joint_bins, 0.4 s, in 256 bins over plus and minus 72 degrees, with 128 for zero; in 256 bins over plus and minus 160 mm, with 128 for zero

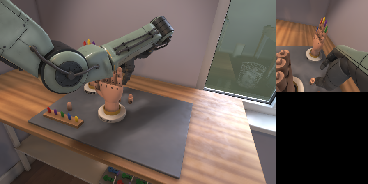R joints 23 33 71 41 -107 -62, 627 -87 883, -23 15 -96, 57 82 -1, 15, tips 20 32 149, 21 80 150, 8 53 90, -13 48 80. Torso joints 656. Base. Camera 63 -391 1206, 79 32 -52, 40 -91 6

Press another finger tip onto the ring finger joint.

126 135 102 126 130 110 34 128 128 128 128 128 128 128 128 128 128 128 128 128 128 128 128
